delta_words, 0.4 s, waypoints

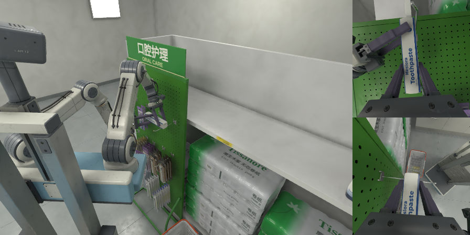R -84 630 971, 31 90 -32, -71 0 -70, 41. L -152 637 1035, 90 0 43, 0 100 0, 38. Camera 627, 0 52 85, 100 -1 0

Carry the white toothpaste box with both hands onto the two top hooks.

R right 0 tipaway 0 open 23 L right 1 tipaway 0 open 26
